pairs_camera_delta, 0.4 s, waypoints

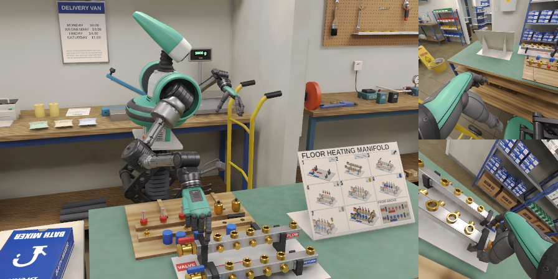R -20 275 1129, 0 95 32, 31 31 -90, 41, tips 16 9 124, 15 86 125, 6 45 63, -10 43 56, -22 41 51. L 93 -138 1897, -26 95 -19, -86 -14 50, 96, tips 15 12 123, 21 -106 124, 4 -106 125, -13 -107 122, -28 -104 102. Base. Camera 724, 1 -95 -31

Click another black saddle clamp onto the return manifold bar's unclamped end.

R: position x=+28 y=-41 z=+49 rotation rx=-0.1 ry=-17.5 rz=-6.0 grip=+4 thumb thumb_x=-1 thumb_y=-4 thumb_z=+0 index index_x=+0 index_y=+2 index_z=+0 middle middle_x=+0 middle_y=-1 middle_z=+10 ring ring_x=+0 ring_y=-2 ring_z=+8 little little_x=+1 little_y=-2 little_z=+8 | L: position x=+0 y=+0 z=+0 | base forward=+0 left=+0 turn_left=+0.1
